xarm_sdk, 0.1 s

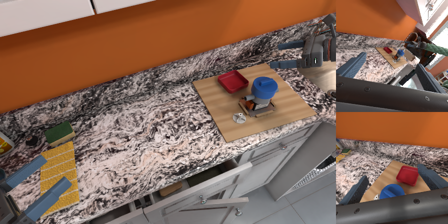R 477 -670 1149, 88 21 -42, 21 -98 -5, 110. L 625 40 1213, 10 -99 -7, -93 -12 34, 110. Camera 331 -14 1584, 46 -43 -77, -73 -68 -6
right.set_servo_cartesian([477.2, -670.5, 1148.5, -173.5, -65.0, 6.4])
right.set_gripper_position(850)
left.set_servo_cartesian([625.3, 39.6, 1213.1, 102.1, -69.9, -5.5])
left.set_gripper_position(850)

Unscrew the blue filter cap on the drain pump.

right.set_servo_cartesian([474.1, -663.8, 1143.1, -174.6, -59.1, 1.8])
left.set_servo_cartesian([625.2, 40.1, 1213.3, 102.0, -70.0, -5.4])
